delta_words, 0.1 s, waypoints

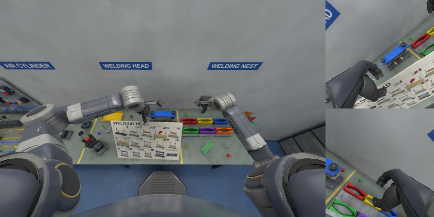R 252 577 411, 0 100 0, 1 0 100, 38, tips 15 20 124, 24 74 125, 6 73 125, -10 40 66, -22 39 60. L -94 523 308, -1 96 -27, -3 -27 -96, 30, tips 15 -24 125, 24 -69 125, 6 -70 125, -10 -40 66, -22 -39 60. Base. Head 0 54. Camera 821, 0 81 58, 100 0 0

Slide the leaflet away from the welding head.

R left 1 away 1 tipaway 0 close 1t500500500i500500500m500500500r500500500l501500499 L right 1 down 10 near 3 tipaway 0 close 1t500500500i500500500m500501500r500500501l500500501 B500500500 E500497
